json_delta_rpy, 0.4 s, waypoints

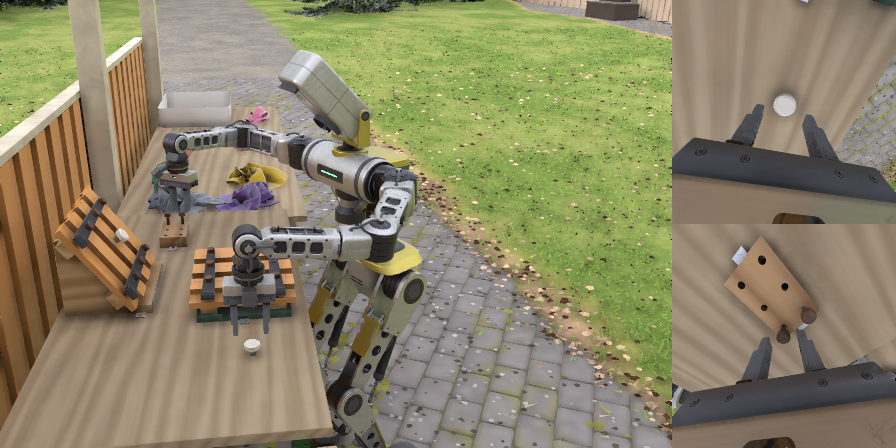R 372 -443 93, 0 0 -100, 51 -86 0, 36. L 551 299 68, 0 0 -100, -88 48 0, 55. Base. Camera 1168 1409 818, -56 -74 -37, -80 61 1

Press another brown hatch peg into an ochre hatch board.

{"right": {"position": {"x": -0.2, "y": 0.1, "z": -12.9}}, "left": {"position": {"x": -0.1, "y": 0.1, "z": 0.0}, "rotation": {"roll": -0.1, "pitch": 0.0, "yaw": 0.0}}}
